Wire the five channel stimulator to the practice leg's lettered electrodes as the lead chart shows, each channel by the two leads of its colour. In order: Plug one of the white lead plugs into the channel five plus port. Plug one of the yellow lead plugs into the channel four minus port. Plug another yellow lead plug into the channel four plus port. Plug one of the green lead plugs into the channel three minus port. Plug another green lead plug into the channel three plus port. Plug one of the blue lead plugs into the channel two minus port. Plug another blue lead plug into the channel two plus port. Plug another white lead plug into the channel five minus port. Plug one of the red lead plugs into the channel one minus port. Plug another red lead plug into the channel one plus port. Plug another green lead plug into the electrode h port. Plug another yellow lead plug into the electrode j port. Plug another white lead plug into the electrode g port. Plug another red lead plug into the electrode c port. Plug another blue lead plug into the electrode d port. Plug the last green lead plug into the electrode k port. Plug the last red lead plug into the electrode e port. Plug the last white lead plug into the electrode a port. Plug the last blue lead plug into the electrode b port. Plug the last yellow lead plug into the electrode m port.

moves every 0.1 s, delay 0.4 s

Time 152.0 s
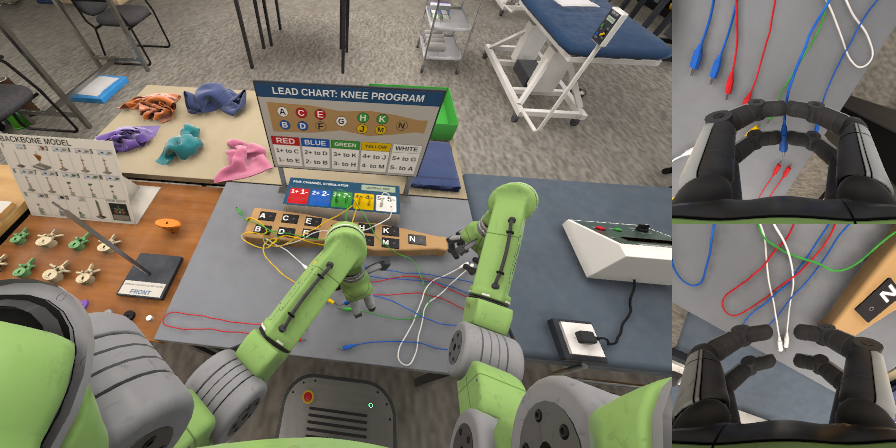C555 R591670337500600500448500585020t519482631i518518630m482518630r482483630e563629268 L515673313522597492533485407000t518507631i518496630m482491629r482510629e458624255

L482488557520488470500
L482490558523487472500
L483493559526486475500
L483495561527485477500
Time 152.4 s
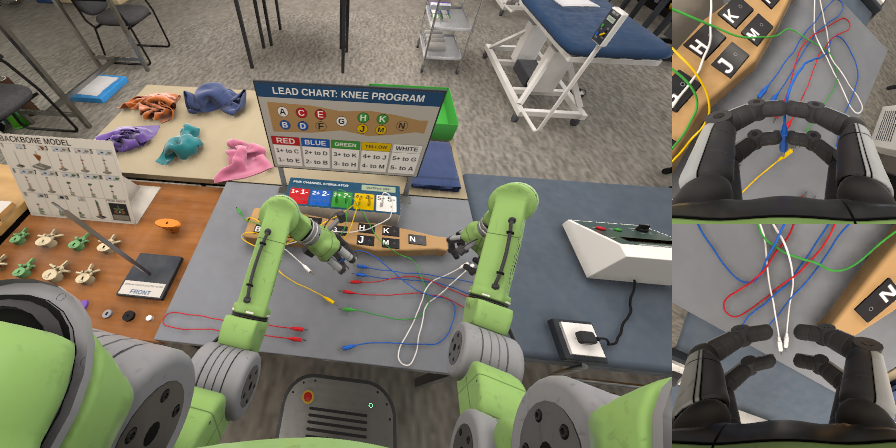C555 R591670337500600500448500585020t519482631i518518630m482518630r482483630e564629268 L508664339564576505540472413000t518507631i518496630m482491629r482510629e456626260

L483497562526483481500
L483500561524482484500
L485505556519483488500t500480484i500527477
L488509548514485492500
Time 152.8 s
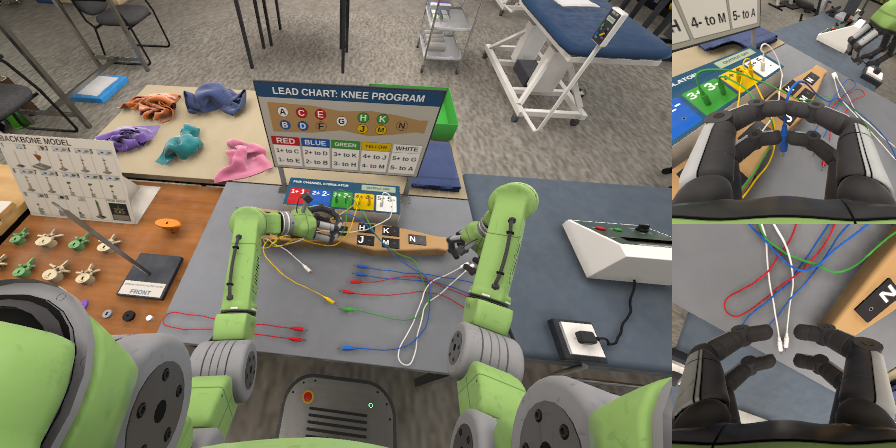C555 R591670337500600500448500585020t519482631i518518630m482518630r482483630e564629268 L502659365584539537546484413000t518507631i518496630m482491629r482510629e453632264

L493513534508490496500
L497516520504494499500i500528476
L500512509r500474481
hold
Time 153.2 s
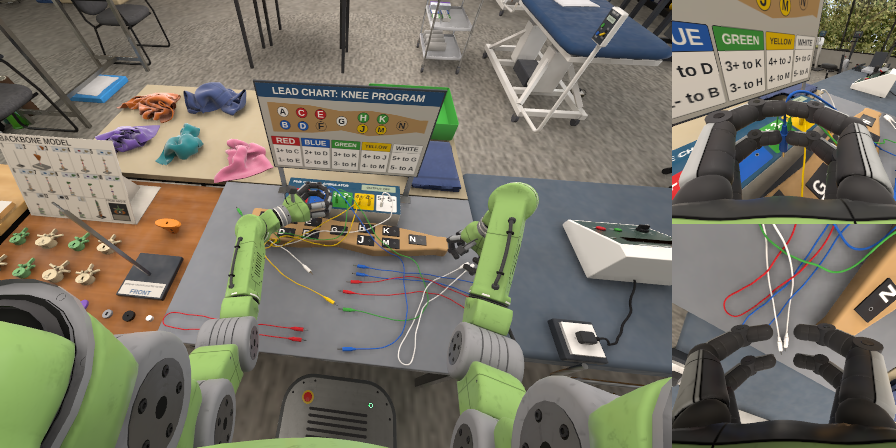C555 R591670337500600500448500585020t519482631i518518630m482518630r482483630e564629268 L494658391578505563563497422000t518507631i518496630m482491629r482510629e451637275

L501500498
hold
hold
hold
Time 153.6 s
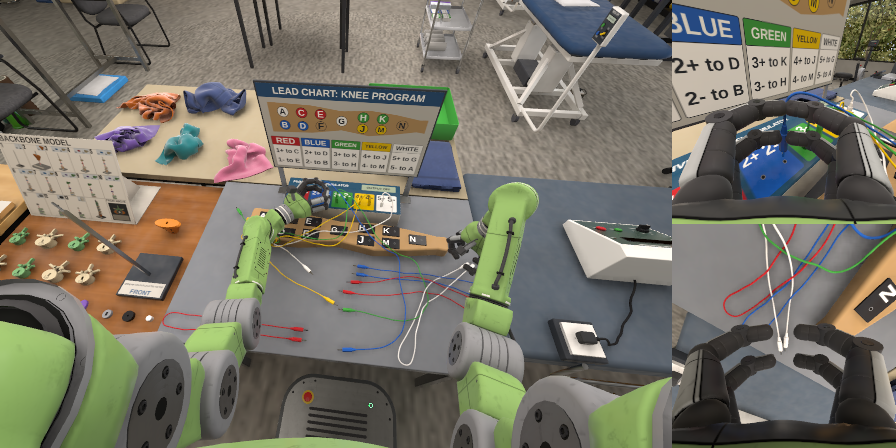C555 R591670336500600500448500585020t519482631i518518630m482518630r482483630e564629267 L492663400573500569569500427000t518507631i518496630m482491629r482510629e451637284

hold
hold
hold
hold
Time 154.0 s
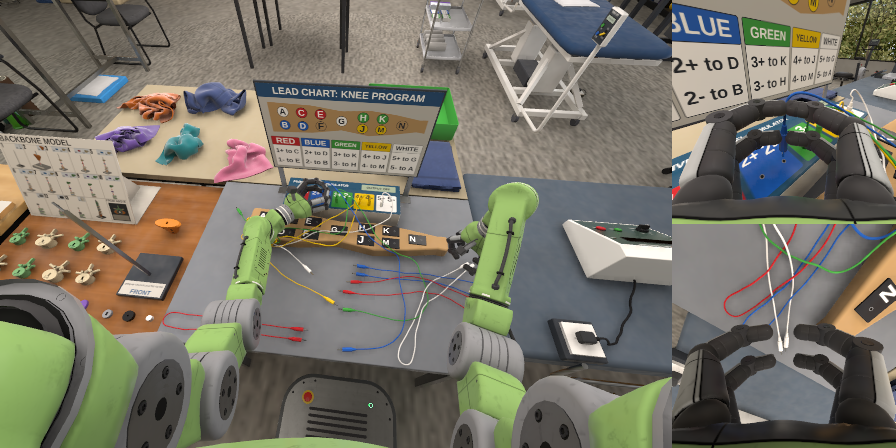C555 R591670336500600500448500585020t519482631i518518630m482518630r482483630e564629268 L492663399573500569569500427000t518507631i518496630m482491629r482510629e451637284

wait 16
L500502500
L501506500
L501507499
L500507499
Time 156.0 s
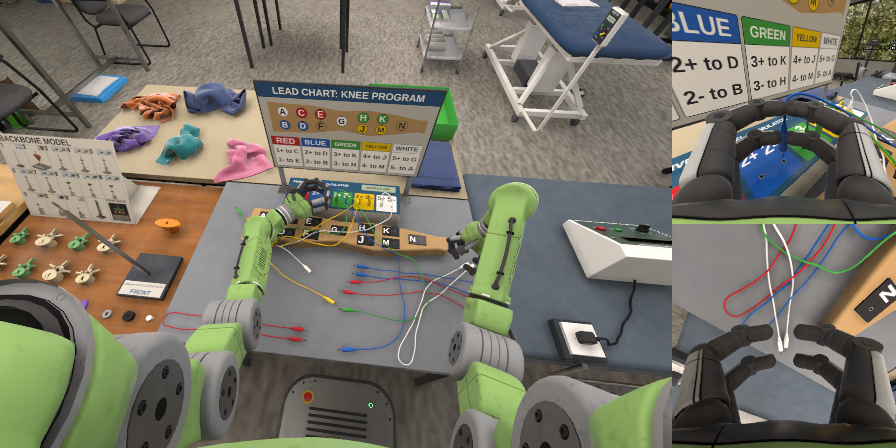C555 R591670336500600500448500585020t519482631i518518630m482518630r482483630e564629268 L493663399573500569569500427000t518507631i518496630m482491629r482510629e451637284

L500507499
L500507498
L499509498
L499511498
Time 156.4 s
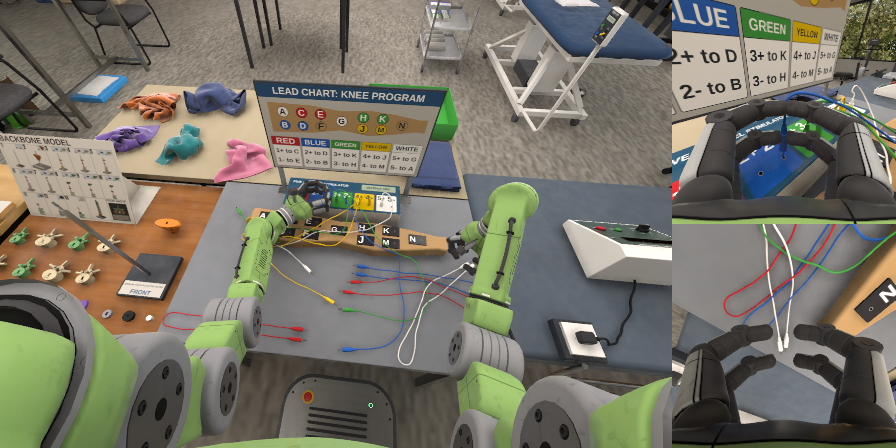C555 R591670336500600500448500585020t519482631i518518630m482518630r482483630e564629268 L493665399573500569569500427000t518507631i518496630m482491629r482510629e451637285

L499511498
L499513497
L499514496
L499511497
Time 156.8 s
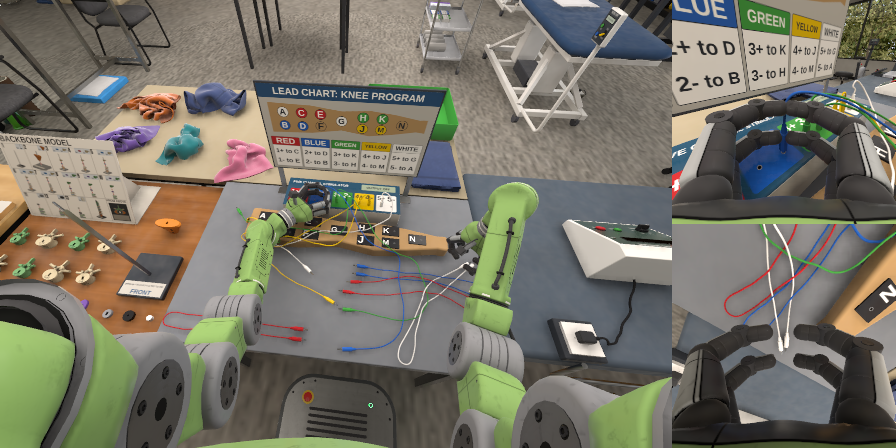C555 R591670337500600500448500585020t519482631i518518630m482518630r482483630e564629268 L493668400573500569569501427000t518507631i518496630m482491629r482510629e451637286

hold
hold
L500506498
L500501499
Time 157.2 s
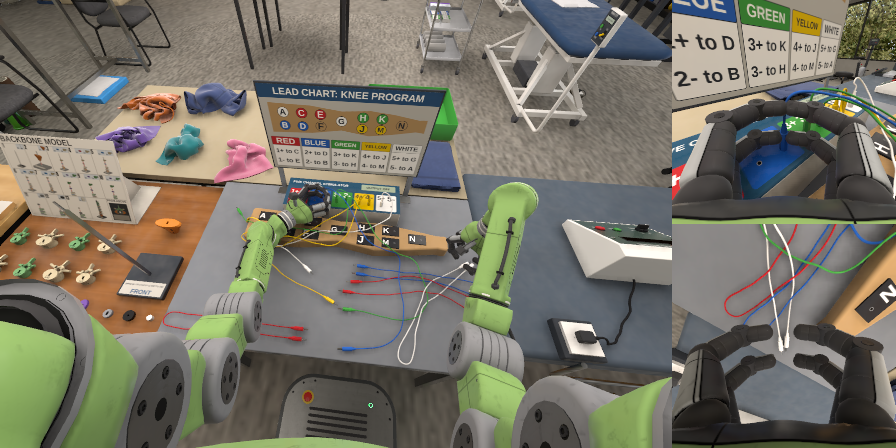C555 R591670337500600500448500585020t519482631i518518630m482518630r482483630e564629269 L493669400573499569569501427000t518507631i518496630m482491629r482510629e451637288

L500499500
L500497500
hold
hold
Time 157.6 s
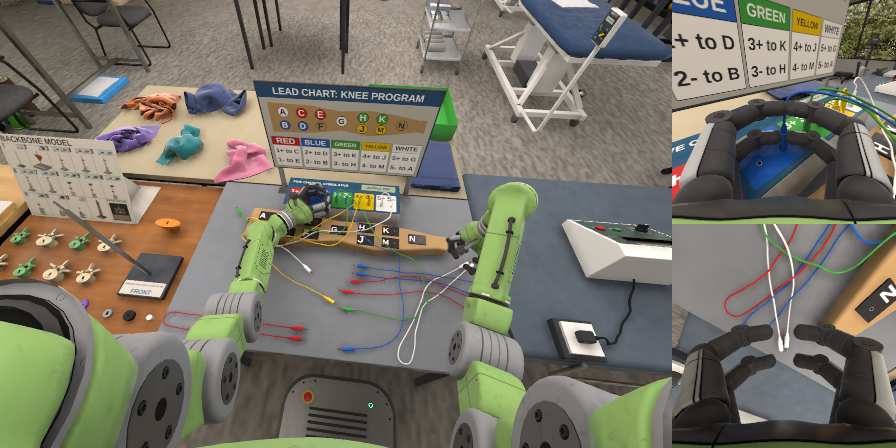C555 R591670337500600500448500585020t519482631i518518630m482518630r482483630e564629269 L493669400573500569569501427000t518507631i518496630m482491630r482510629e451636288

hold
hold
hold
L499499499t500482486i500525479m500524482r500476483
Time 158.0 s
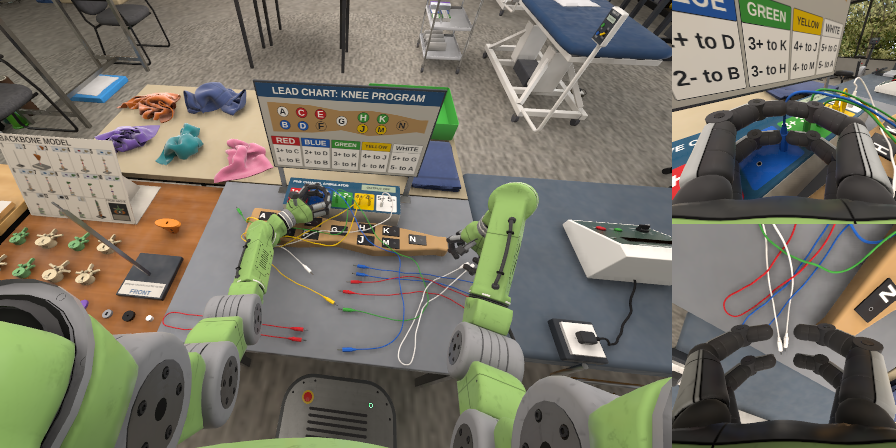C555 R591670337500600500448500585020t519482631i518518630m482518630r482483630e564629268 L493669399573501569569500427000t518507631i518496630m482491630r482510629e451637286

L499501499t500493493i500511490m500513492r500487492
Lt500506499i500493498m500498499r500502499
Lt500510499i500487500m500492501r500507501
Lt500511500i500485501m500491501r500508501
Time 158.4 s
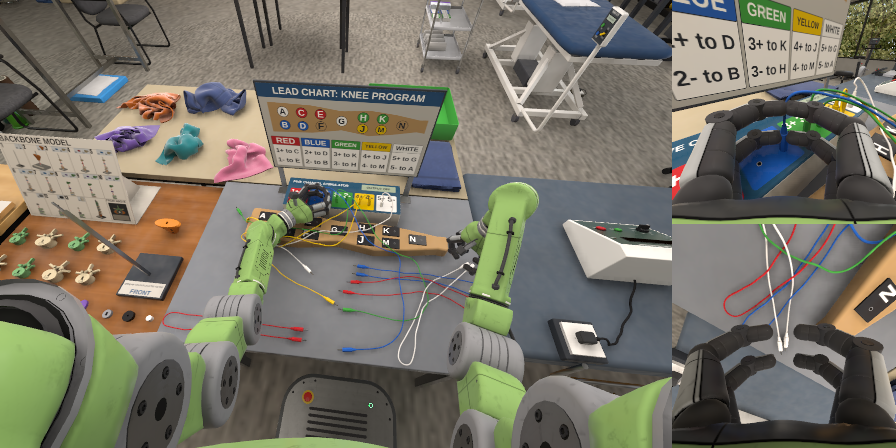C555 R591670336500600500448500585020t519482631i518518630m482518630r482483630e564629268 L493669399573500569569500427000t518507631i518496630m482491630r482510629e451637286

Lt500506500i500490501m500492501r500507501
L498499497i500497500m500497500r500503500
L495498494r500500501
L489496489m500501500r500499500
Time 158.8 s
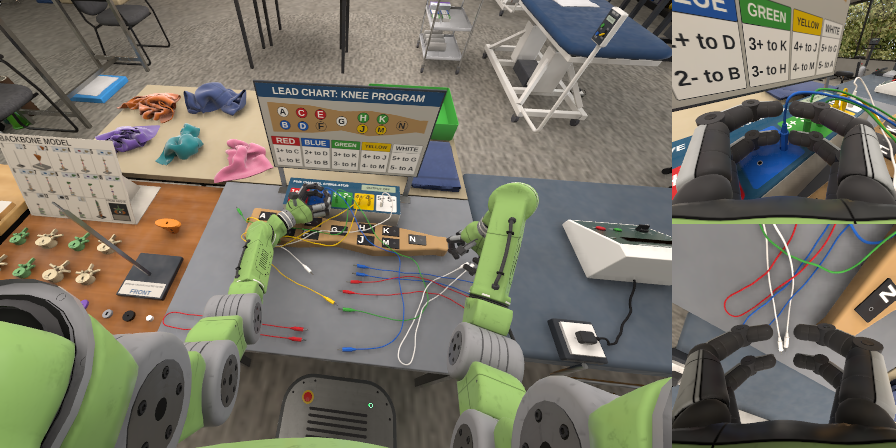C555 R591670337500600500448500585020t519482631i518518630m482518630r482483630e564629268 L493669400573500569569500427010t518514630i518488630m482486630r482514630e451637287

L484494484
L480492480i500500501
L476491477
L474491474
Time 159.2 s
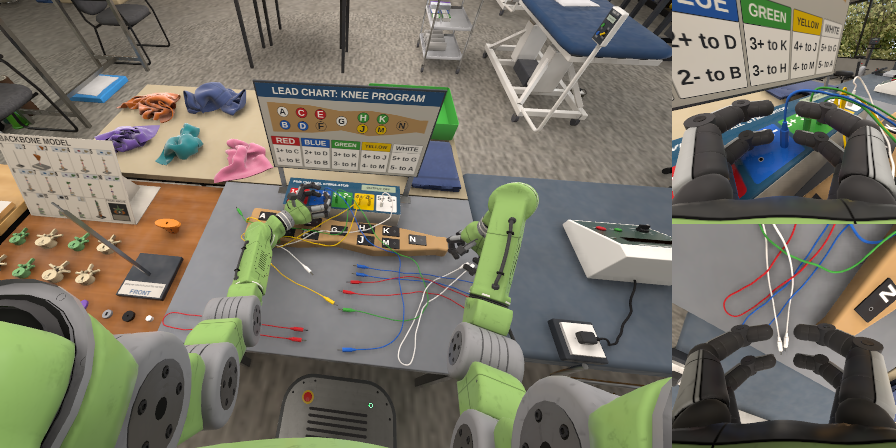C555 R591670336500600500448500585020t519482631i518518630m482518630r482483630e564629268 L491669398573500569569500427020t518518630i518482630m482481630r482519631e451637285

L476489473
L488485472500501501500
L503483471499503504500
L519489468497507513500
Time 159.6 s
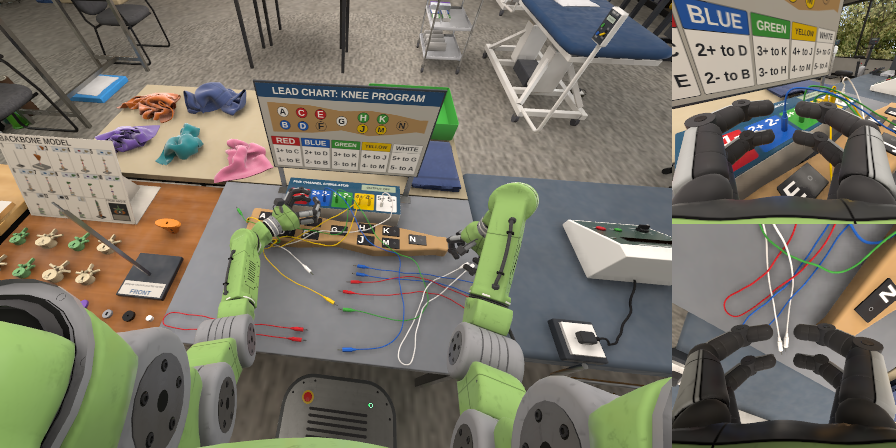C555 R591670336500600500448500585020t519482631i518518630m482518630r482483630e564629268 L482666390573501569569500427020t518518630i518482631m482482630r482518630e449639276

L530497465494511522500
L535504467492514527500
L536508469491515529500
L535510472491516531500
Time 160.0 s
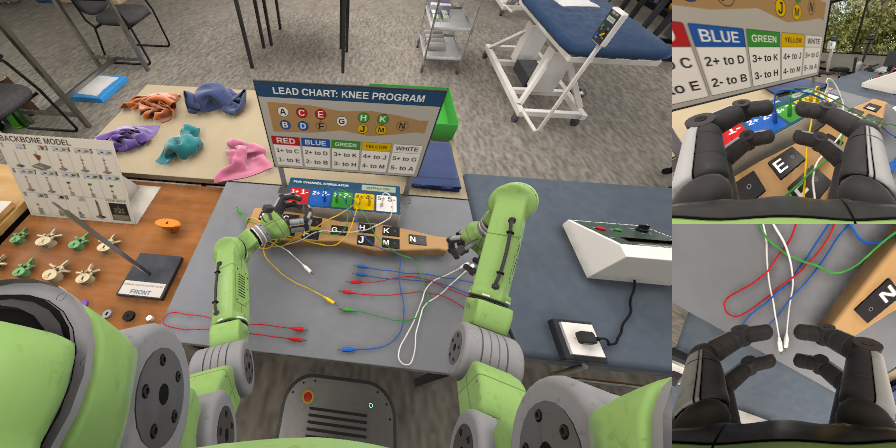C555 R591670337500600500448500585020t519482631i518518630m482518630r482483630e564629268 L479661378574505567567502426020t518518630i518482631m482482630r482518630e450641264

L535512473491516531500
L536513474491516531500
L536513475491515531500
L536514476491515531500
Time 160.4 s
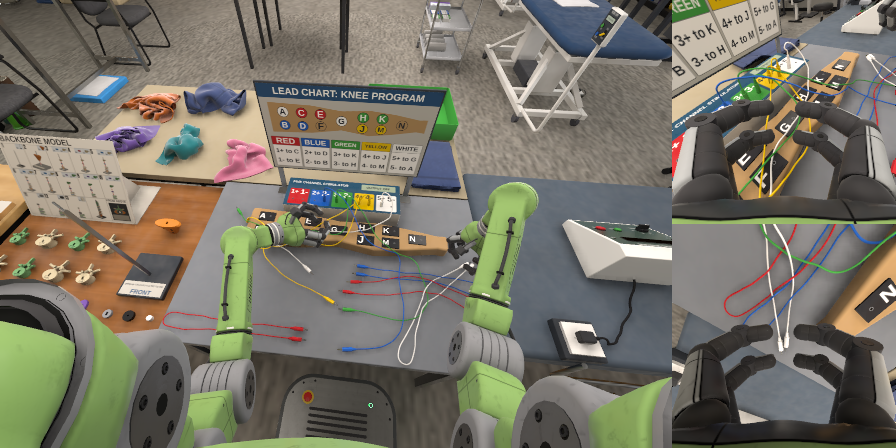C555 R591670337500600500448500585020t519482631i518518630m482518630r482483630e564629268 L494664364576543550548516414020t518518630i518482631m482482630r482518630e452638256

L536516475490515531500
L537518475490515530500
L538519476491515530500
L536521477492514527500
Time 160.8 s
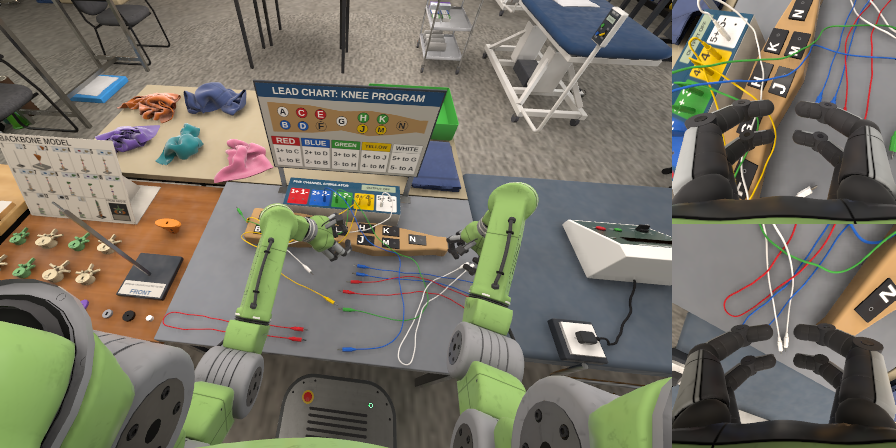C555 R591670337500600500448500585020t519482631i518518630m482518630r482483630e564629268 L508671353556578527519520404020t518518630i518482631m482482630r482518630e455634260

L532521479493511523500
L524520483496507515500
L515517488498504508500
L507511493
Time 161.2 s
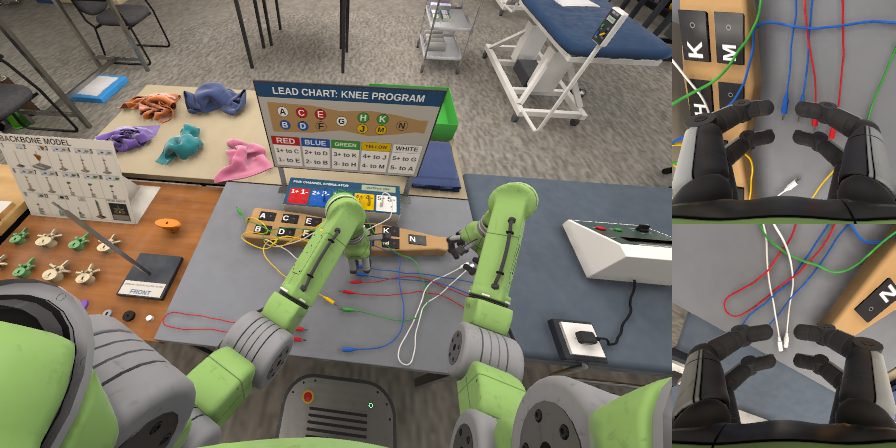C555 R591670337500600500448500585020t519482631i518518630m482518630r482483630e564629268 L523680342520598507491509401020t518518630i518482631m482482630r482518630e467628272

hold
hold
hold
hold
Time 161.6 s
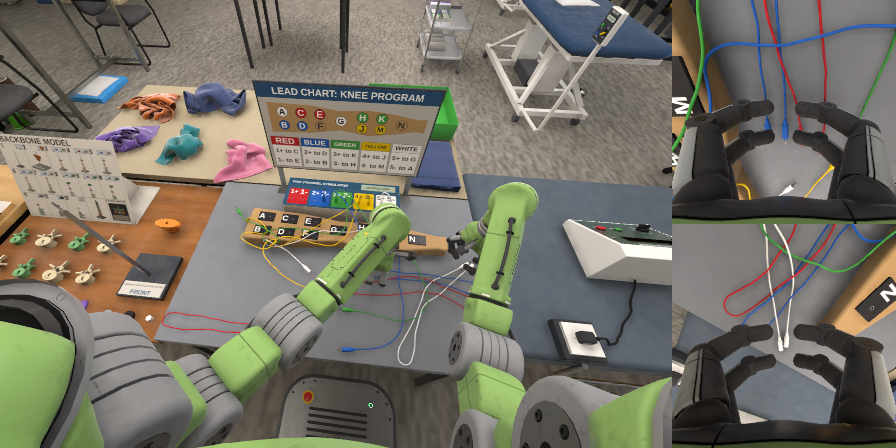C555 R591670336500600500448500585020t519482631i518518630m482518630r482483630e563629268 L531688336500600500480500402020t518518630i518482631m482482630r482518630e479624278

hold
hold
hold
hold
hold
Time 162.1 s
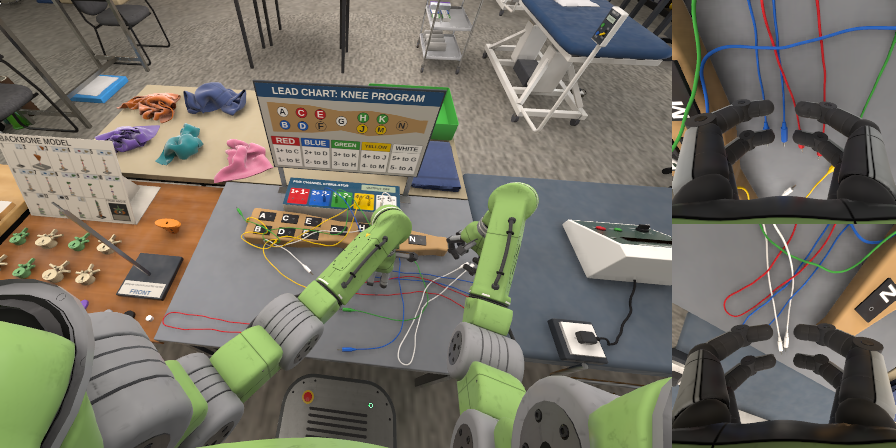C555 R591670337500600500448500585020t519482631i518518630m482518630r482483630e563629268 L532689336500600500480500402020t518518630i518482631m482482630r482518630e480624278

hold
hold
hold
hold
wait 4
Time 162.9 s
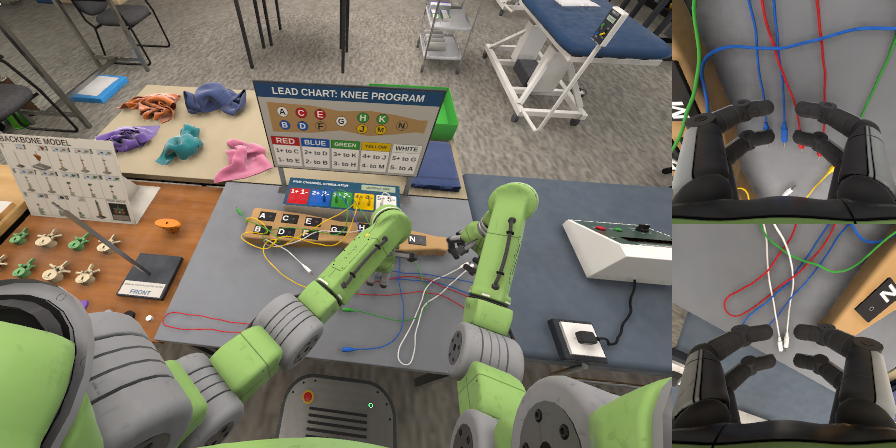C555 R591670337500600500448500585020t519482631i518518630m482518630r482483630e563629268 L532689336500600500480500402020t518518630i518482631m482482630r482518630e480624278

hold
hold
hold
hold
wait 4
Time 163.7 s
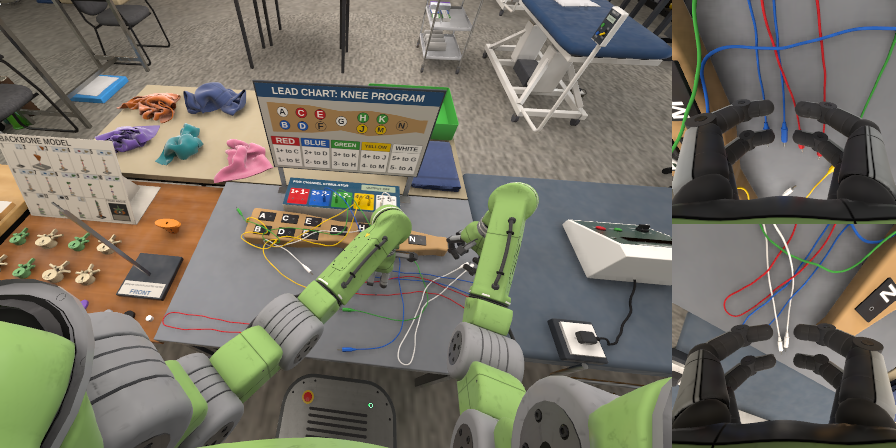C555 R591670337500600500448500585020t519482631i518518630m482518630r482483630e563629268 L532689336500600500480500402020t518518630i518482631m482482630r482518630e480624278

hold
hold
hold
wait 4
L499504499499499494500t500495500i500505499m500505500r500495500
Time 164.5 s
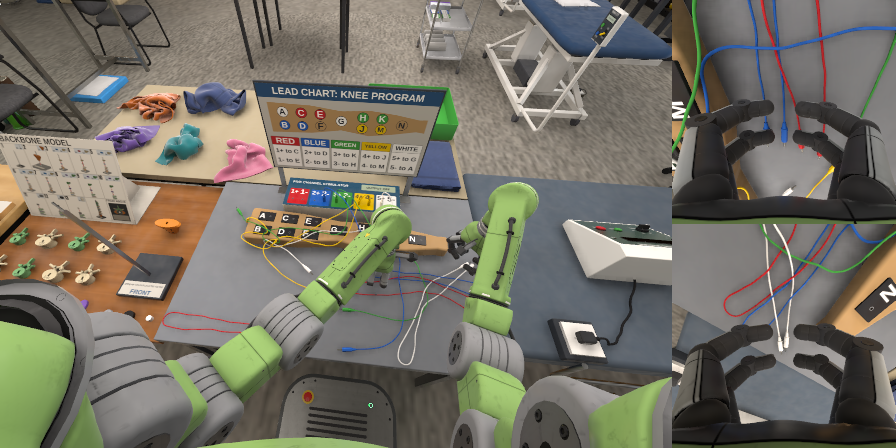C555 R591670337500600500448500585020t519482631i518518630m482518630r482483630e563629268 L532689336500600500480500402020t518518630i518482631m482482630r482518630e480624278

L499509499498499489500
L499512499497498486500i500505500m500505500r500495500
L500511499498498487500t500497500i500505500m500505500r500495500
L499511499499498491500i500505500m500505500r500495500
L499511499t500497500i500505500m500505500r500495500
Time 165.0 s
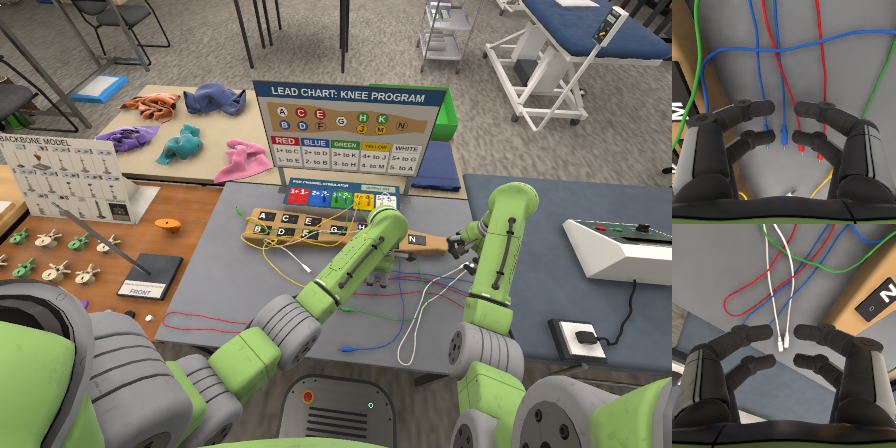C555 R591670337500600500448500585020t519482631i518518630m482518630r482483630e563629268 L532690336506600499481500402015t518515630i518484631m482484631r482516631e479625278

L499509499t500497500i500505500m500505500r500495500
L500506499t500496500i500505500m500505500r500495500
Lt500496500
L499501499t500496500i500505500m500505499r500494499
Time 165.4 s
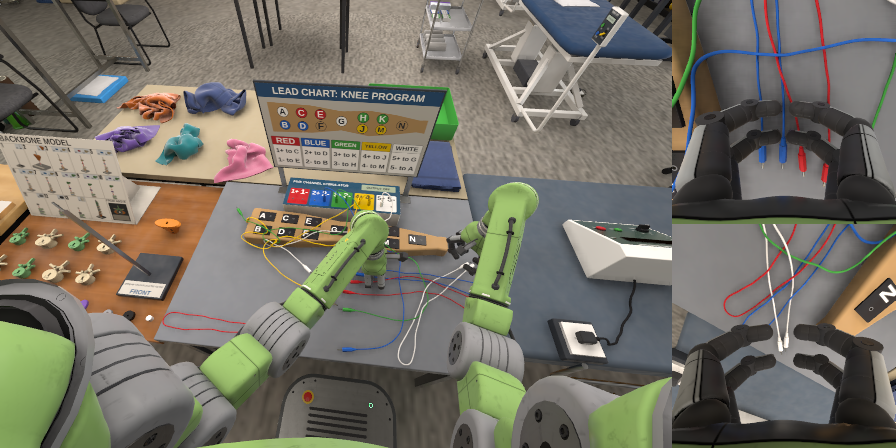C555 R591670337500600500448500585020t519482631i518518630m482518630r482483630e564629268 L533695336521598496484500401006t518512630i518490630m482490631r482510631e474628276

Lt500496500i500505500m500506499r500494499
Lt500495500i500506499m500501499r500499499
Lt500494499
Lt500494499i500505498
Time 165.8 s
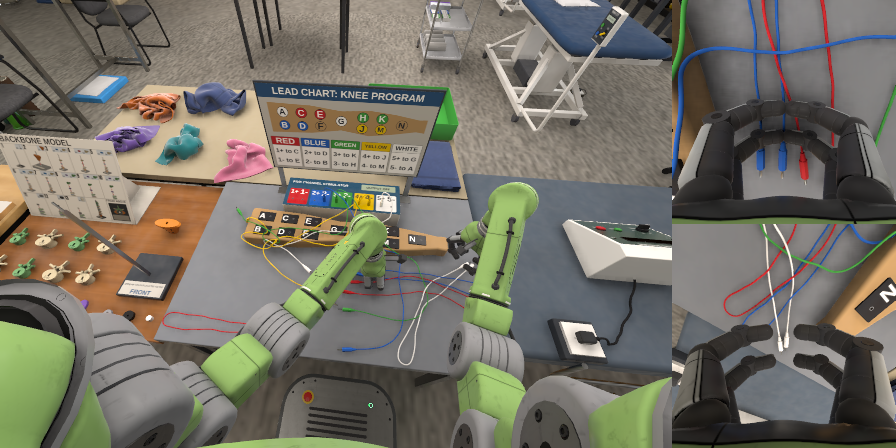C555 R591670337500600500448500585020t519482631i518518630m482518630r482483630e563629268 L533697336521598497484500401000t518508631i518494631m482494631r482507631e474629276

Lt500496496i500507495m500505497r500494497
Lt500490491i500517487m500515491r500485491
Lt500486488i500524481m500521485r500479485
Lt500490491i500518486m500516488r500484488
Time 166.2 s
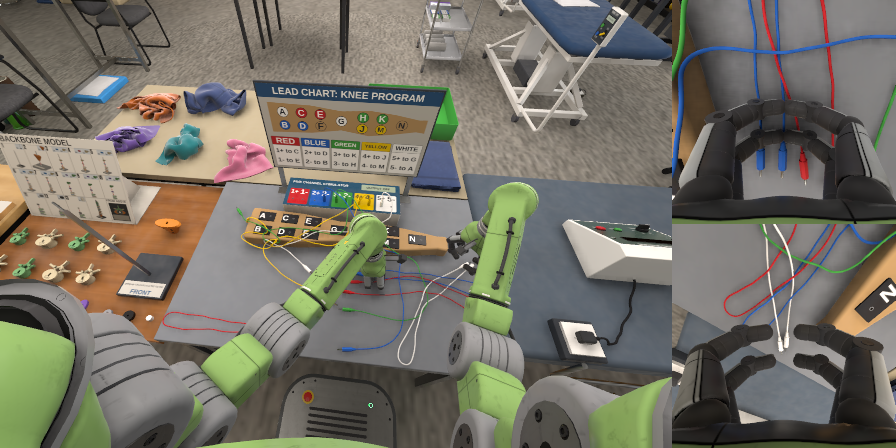C555 R591670337500600500448500585020t519482631i518518630m482518630r482483630e563629268 L533697336521598497484500401000t518506633i518494633m482493631r482507631e474629276

Lt500501497i500503494m500503495r500497495
Lt501510500i500490498m500491499r500509499
Lt500511501i500487500m500488500r500511500
Lm500488502r500512502
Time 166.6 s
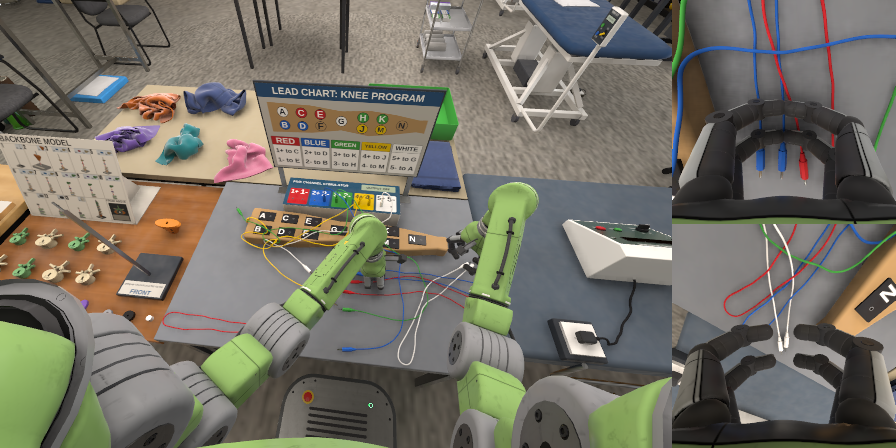C555 R591670337500600500448500585020t519482631i518518630m482518630r482483630e563629268 L533697336521598497484500401000t518505631i518495632m482494631r482506631e474629276

Lt500504500m500494501r500506501
Lm500497501r500503501
hold
hold
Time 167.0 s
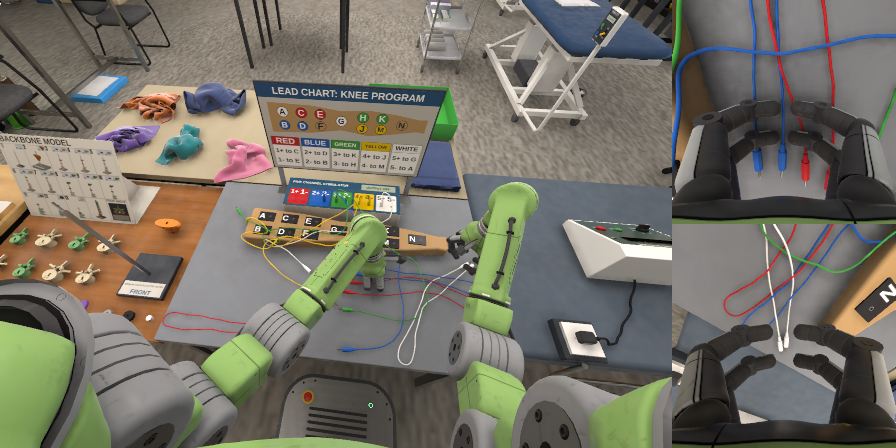C555 R591670337500600500448500585020t519482631i518518630m482518630r482483630e563629268 L533697335521598497484500401013t518515631i518486630m482486630r482514630e474629276

hold
hold
hold
hold
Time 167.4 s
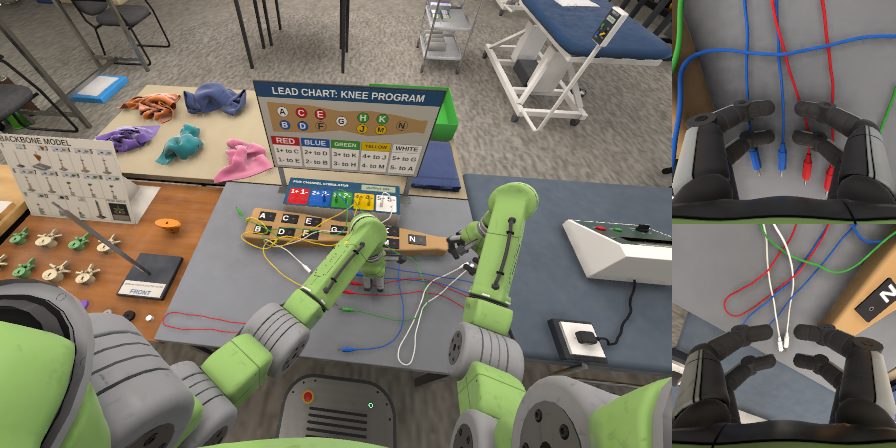C555 R591670337500600500448500585020t519482631i518518630m482518630r482483630e563629268 L533697336521598497484500401019t518517630i518483631m482482630r482517630e474629276

Lm500499501
L494500500500500501500
L487500501500500502500
L482500502501500504500r500501501
L481501502501501506500r500501501
L488501502502500510500
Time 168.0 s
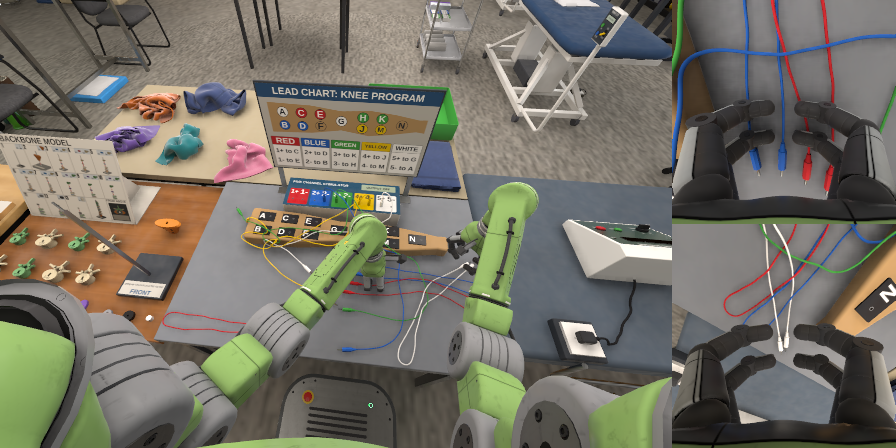C555 R591670337500600500448500585020t519482631i518518630m482518630r482483630e563629268 L533697336521598497484500401019t518518630i518483631m482482630r482517630e474629276

L498502500502500515500
L503503499502500512500
L502502499
L499502499m500501500
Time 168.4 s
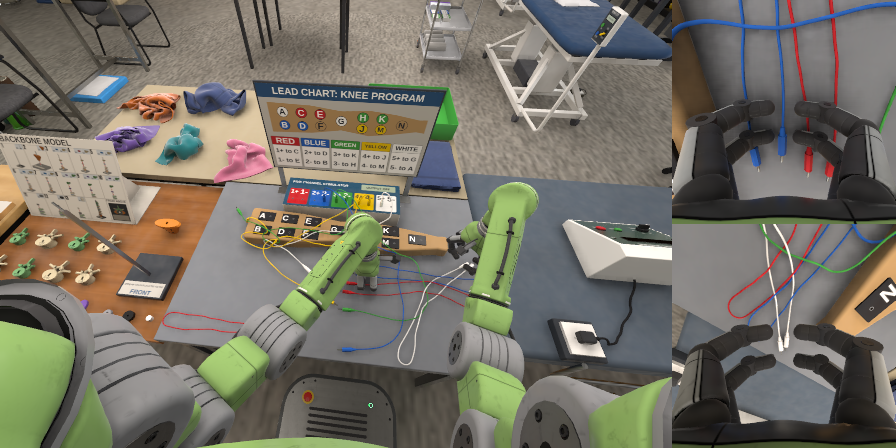C555 R591670337500600500448500585020t519482631i518518630m482518630r482483630e563629268 L527697336515599497483500401019t518518630i518483631m482482631r482518631e472629275

L499502499500500500500
hold
Lr500500501
hold
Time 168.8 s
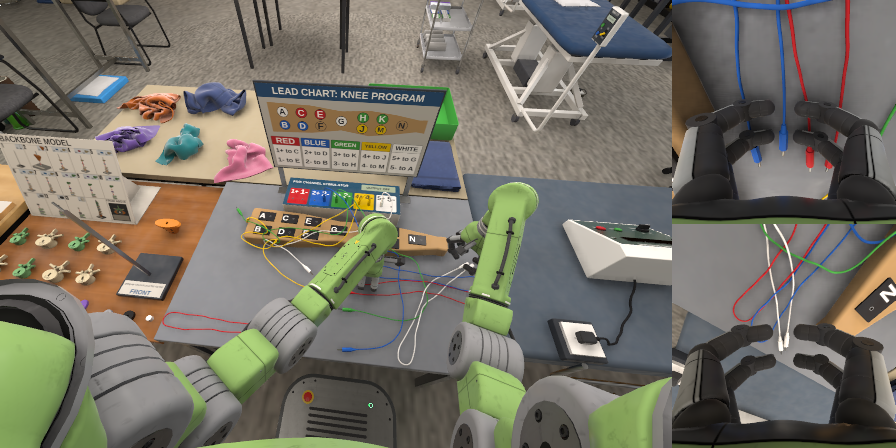C555 R591670337500600500448500585020t519482631i518518630m482518630r482483630e563629268 L526698337500600500483500401019t518517630i518483631m482482631r482518631e477627277

Lr500499500
hold
Lt500500501i500499500
hold
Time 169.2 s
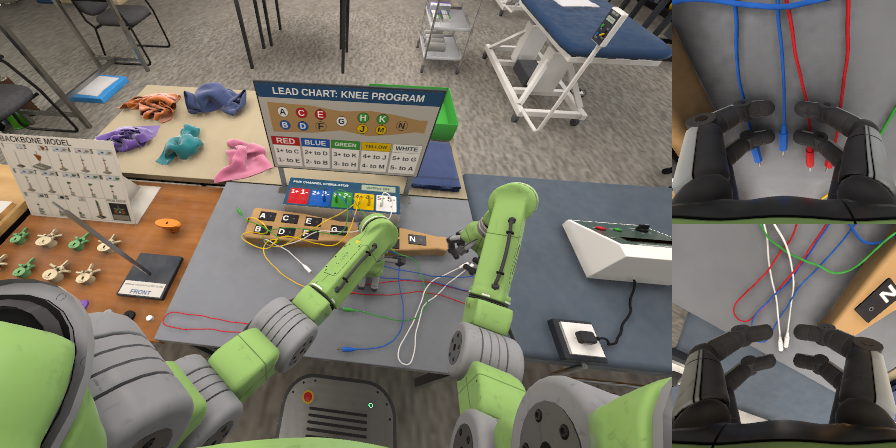C555 R591670337500600500448500585020t519482631i518518630m482518630r482483630e564629268 L526698337500600500483500401019t518517630i518483631m482483631r482518631e477627278

Lm500499500
hold
hold
L499501499
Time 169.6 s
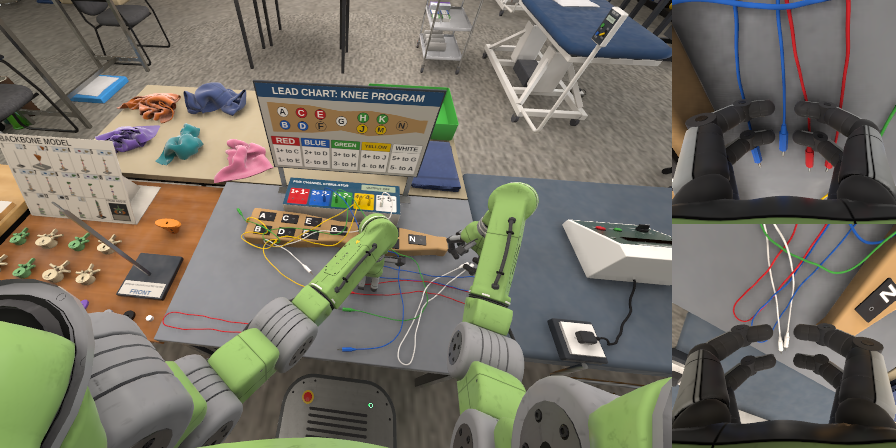C555 R591670337500600500448500585020t519482631i518518630m482518630r482483630e564629268 L526698337500600500483500401019t518518630i518483630m482483631r482518631e477627278

hold
hold
hold
Lt500495500i500505500m500505500r500495500
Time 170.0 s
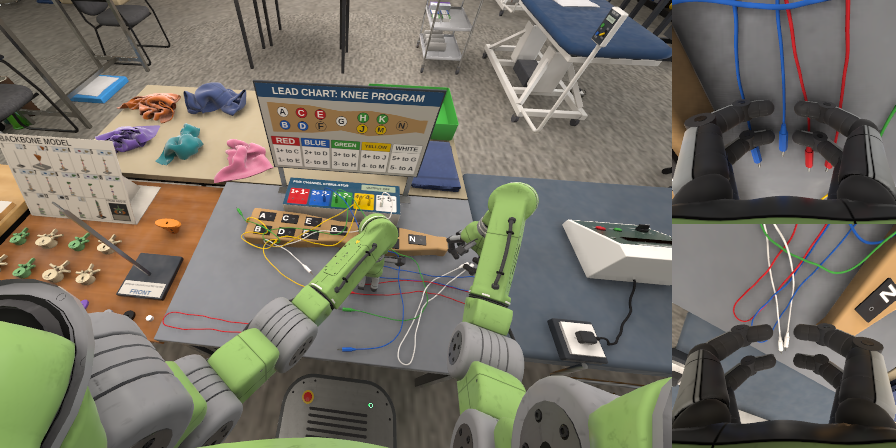C555 R591670337500600500448500585020t519482631i518518630m482518630r482483630e564629268 L526698337500600500483500401019t518517631i518482630m482482630r482518631e477627278

hold
Li500505500m500505500r500495500
Lt500497500i500505500m500505500r500495500
Lt500497500i500505500m500505500r500495500
Lt500497500i500505500m500500501r500500501
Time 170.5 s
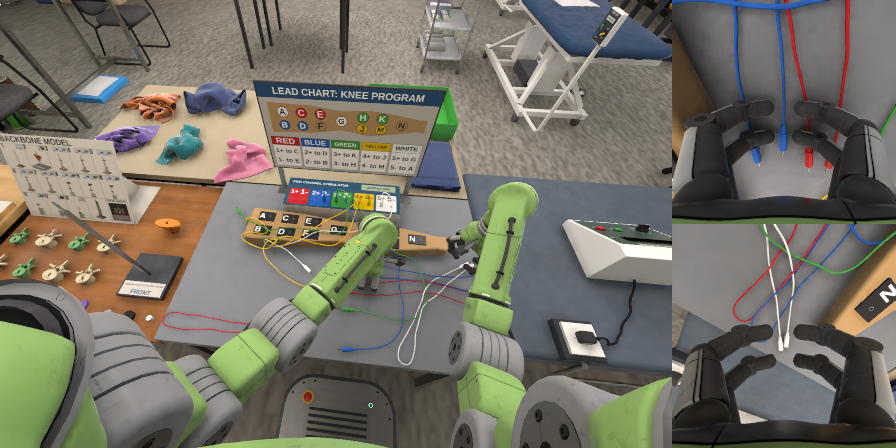C555 R591670337500600500448500585020t519482631i518518630m482518630r482483630e563629268 L526698337500600500483500401018t518516631i518483630m482483630r482517631e477627278

Lt500496500i500505500m500499500r500501500
Lt500496500i500505500
Lt500496500i500505500
Lt500496500i500505500
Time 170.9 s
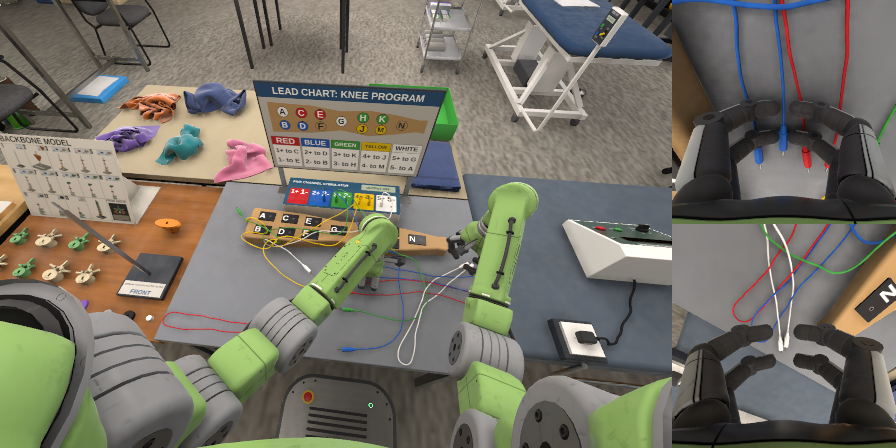C555 R591670337500600500448500585020t519482631i518518630m482518630r482483630e563629268 L526698337500600500483500401006t518511630i518489630m482488631r482512631e477627278

Lt500501500i500506500
Lt500496497i500506496m500506497r500494497
Lt500489492i500517488m500517490r500483490
Lt500481486i500525478m500525482r500475481
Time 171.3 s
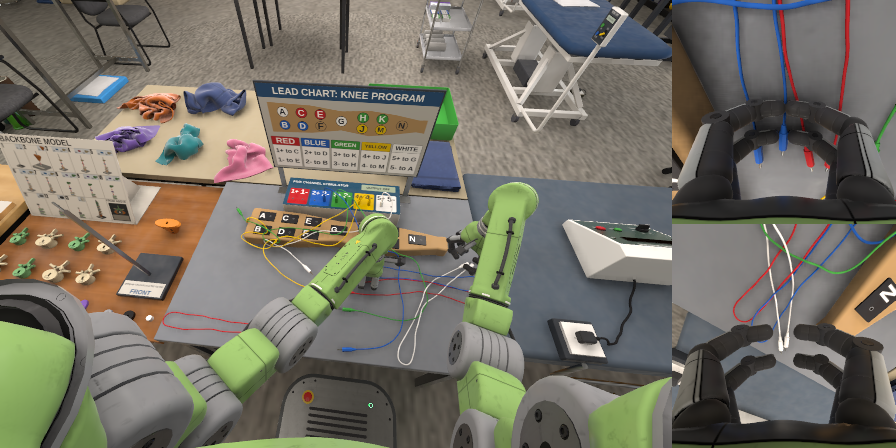C555 R591670337500600500448500585020t519482631i518518630m482518630r482483630e563629268 L526698337500600500483500401000t518508631i518494631m482487631r482512631e477627278

Lt500480485i500527476m500526480r500474480
hold
hold
hold
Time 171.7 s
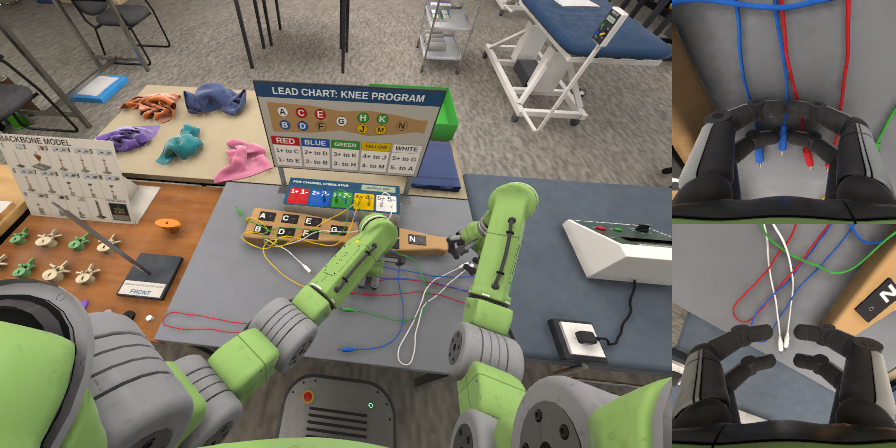C555 R591670337500600500448500585020t519482631i518518630m482518630r482483630e563629268 L526698337500600500483500401000t518509631i518495631m482489629r482510630e477627278

hold
L499498499
L499493499
L499485499i500527476r500474480
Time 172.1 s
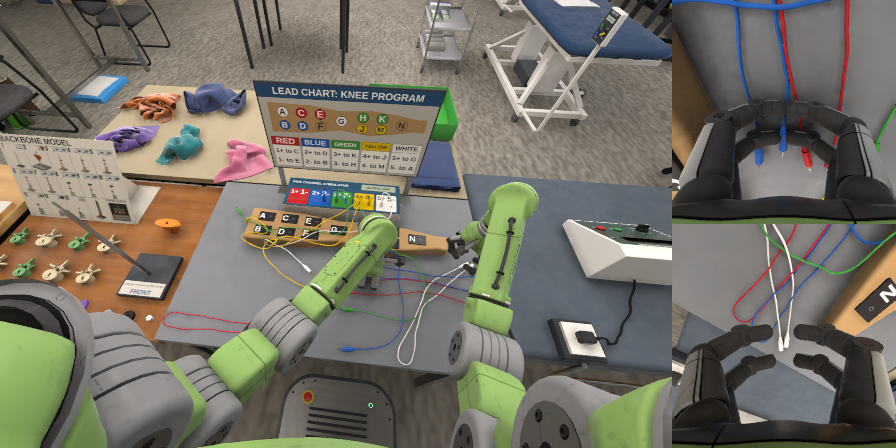C555 R591670337500600500448500585020t519482631i518518630m482518630r482483630e563629268 L526698337500600500483500401000t518507631i518496630m482490629r482510629e477627278

L499476500m500526480
L497469503
L493465508500499499500e499493505
L486462518502497494500
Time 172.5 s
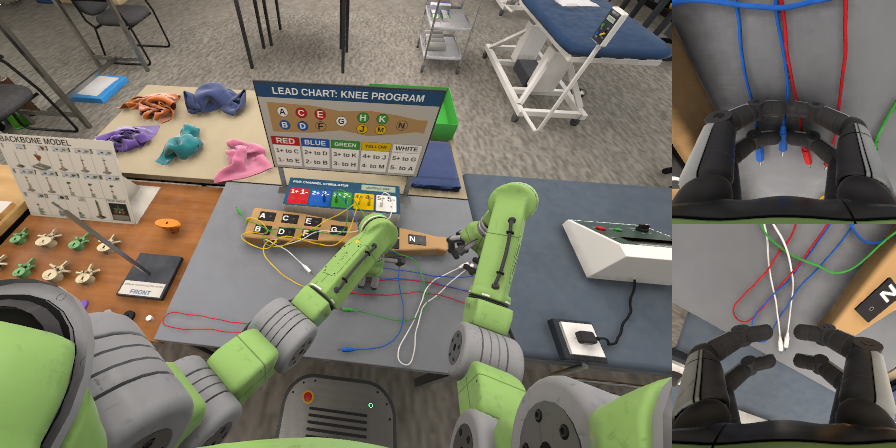C555 R591670337500600500448500585020t519482631i518518630m482518630r482483630e563629268 L526697337500600500483500401000t518507631i518496630m482490629r482510629e477627277

L479461528504494489500
L474465534507489482500
L471470537510486476500
L470475536511485472500
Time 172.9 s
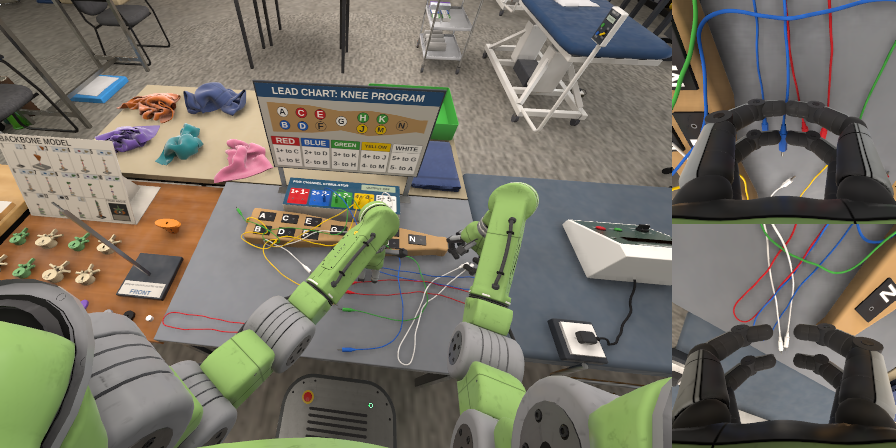C555 R591670337500600500448500585020t519482631i518518630m482518630r482483630e563629268 L525685338501600500484500401000t518507631i518496630m482490629r482510629e476624278

L472479535512484472500
L474484534512484472500
L475486533512484472500
L475489533512484472500
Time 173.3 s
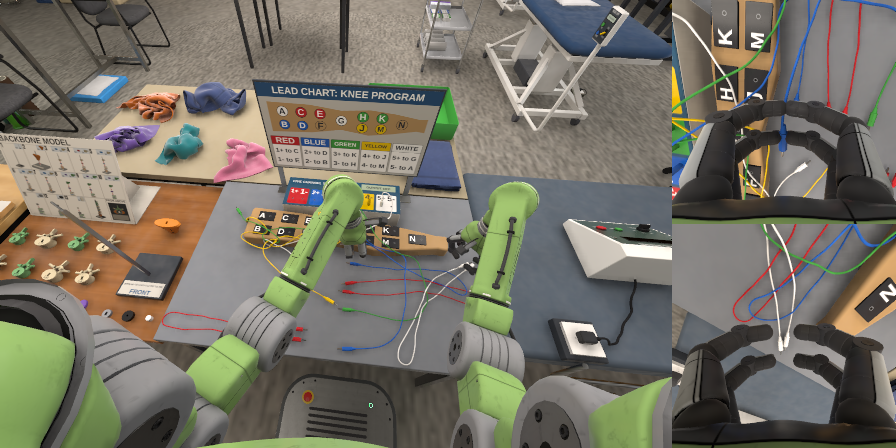C555 R591670336500600500448500585020t519482631i518518630m482518630r482483630e563629268 L516670352525596512500512401000t518507631i518496630m482490629r482510629e467624276

L475491532512484471500
L475493532512484471500
L476495532513483471500
L477498533513483472500
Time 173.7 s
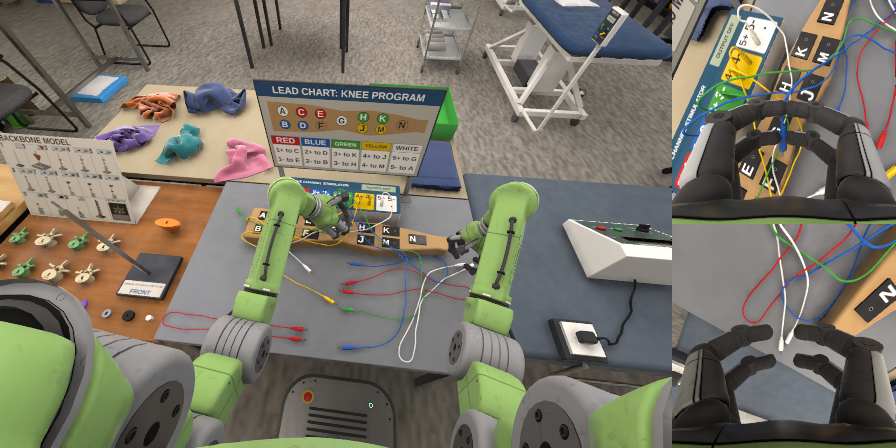C555 R591670337500600500448500585020t519482631i518518630m482518630r482483630e564629268 L506662368555576535529522407000t518507631i518496630m482490629r482509629e457629271

L477500533512483472500
L478504531511485474500t500481485
L480509528509487478500
L484514522506491486500
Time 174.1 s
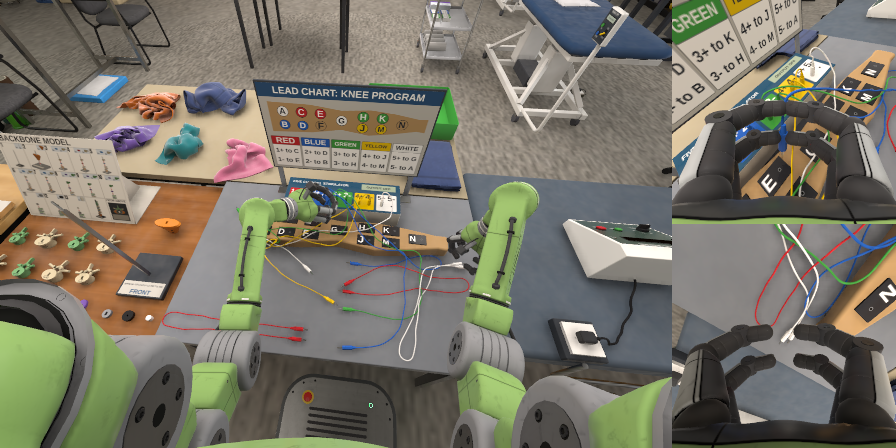C555 R591670337500600500448500585020t519482631i518518630m482518630r482483630e564629268 L496658383569541560558518420000t518507631i518496630m482490629r482509629e453635268

L489517514503494492500
L495511506
hold
L501499499
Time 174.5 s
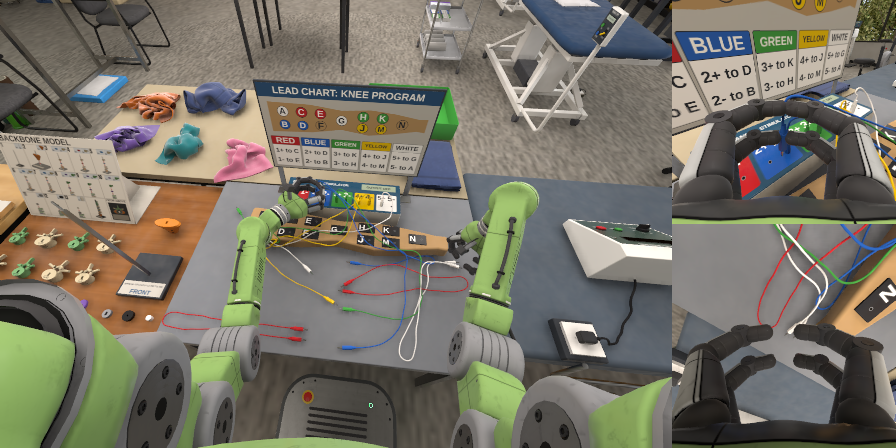C555 R591670337500600500448500585020t519482631i518518630m482518630r482483630e564629268 L487658397563506577577504436000t518507631i518496631m482490629r482509629e452640272

hold
hold
hold
hold
